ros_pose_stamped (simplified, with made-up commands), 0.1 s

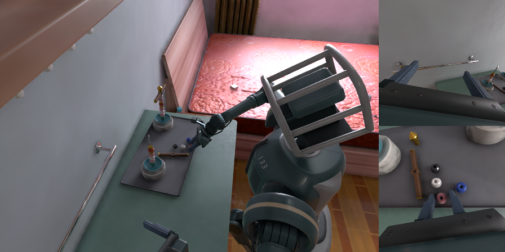R 458 -262 800, 56 17 -81, 27 -96 -1, 35. L 367 394 1157, 98 -16 -14, -19 -97 -16, 110. Base. Camera 151 594 1769, 26 -69 -68, -94 -34 0
right_pose: {position: {x: 0.4578, y: -0.2617, z: 0.8000}, orientation: {x: -0.943, y: -0.126, z: -0.305, w: 0.048}}
right_gripper: {position: 0.0352}
left_pose: {position: {x: 0.3669, y: 0.3937, z: 1.1574}, orientation: {x: 0.745, y: -0.122, z: 0.656, w: 0.002}}
left_gripper: {position: 0.1100}
base: {forward: 0.0000, left: 0.0000, turn_left: 0.000}

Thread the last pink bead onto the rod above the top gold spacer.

right_pose: {position: {x: 0.4585, y: -0.2615, z: 0.8008}, orientation: {x: -0.943, y: -0.126, z: -0.306, w: 0.048}}
right_gripper: {position: 0.0002}
left_pose: {position: {x: 0.3670, y: 0.3937, z: 1.1573}, orientation: {x: 0.745, y: -0.122, z: 0.656, w: 0.002}}
